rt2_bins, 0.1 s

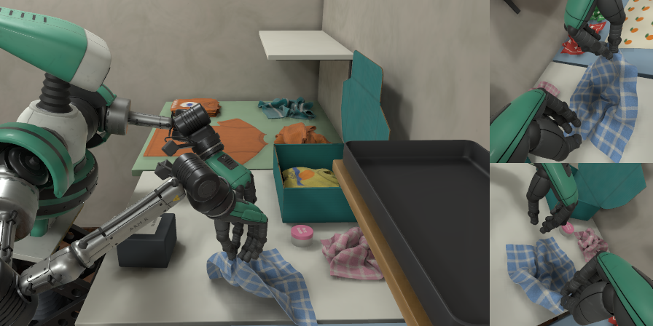R 501 -296 933, -1 1 -100, 69 73 0, 0, tips 16 37 123, 22 47 125, 3 47 125, -12 47 121, -28 49 110. L 491 -144 922, 0 0 -100, -85 52 0, 8, tips 14 -36 124, 23 -59 127, 4 -58 127, -13 -59 122, -28 -60 110. Base. Camera 502 -1009 1418, 2 92 -40, 100 -2 0

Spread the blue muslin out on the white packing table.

0 128 128 128 128 128 128 255 128 128 128 128 128 128 128 128 128 128 128 128 128 128 128 126 127 123 128 128 123 161 128 128 128 128 124 128 128 126 128 128 129 128 128 128 128 128 128 128
